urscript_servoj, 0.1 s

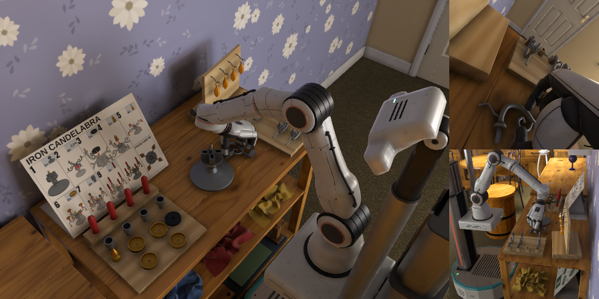R joints 2 24 106 -63 78 96, 559 -151 4, -8 0 -100, -15 -99 1, 20, tips 24 39 154, 24 97 156, 9 63 90, -15 61 80, -31 59 73. Torso joints 381. Base. Camera -103 727 1154, 44 -53 -72, -76 -65 1
servoj([0.0312, 0.4161, 1.8547, -1.0978, 1.3630, 1.6764])
rq_move(218)
set_thumb([0.024, 0.039, 0.154])
set_index([0.024, 0.097, 0.156])
set_middle([0.009, 0.063, 0.090])
set_ring([-0.015, 0.061, 0.080])
set_little([-0.031, 0.059, 0.073])
set_torso([0.381])
set_base([0.000, 0.000, 0.0000])

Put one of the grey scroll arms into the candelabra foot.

servoj([0.0305, 0.4031, 1.8469, -1.0998, 1.3830, 1.6543])
rq_move(245)
set_thumb([0.025, 0.047, 0.151])
set_index([0.026, 0.088, 0.153])
set_little([-0.030, 0.059, 0.073])
